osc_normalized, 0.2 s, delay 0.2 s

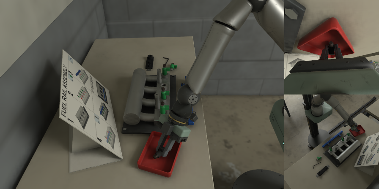R 579 168 23, 41 41 -82, -71 71 0, 19. Camera 542 707 729, 12 -77 -63, -99 -10 -8

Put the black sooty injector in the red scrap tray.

[0.001, 0.000, -0.002, 0.000, 0.000, 0.000, 0.26]
